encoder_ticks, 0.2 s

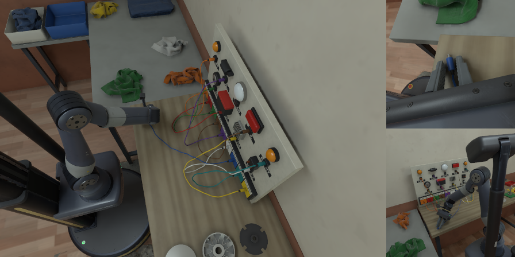R joints -23 23 106 52 64 -119, 329 285 20, -28 66 -70, 92 38 -1, 23. Torso joints 356. Base. Camera 394 -395 925, 17 49 -86, 96 -27 4
1789,2306,3250,2642,2778,695,23,356,0,0,2048

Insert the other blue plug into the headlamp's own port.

1790,2312,3252,2644,2773,688,23,356,0,0,2048
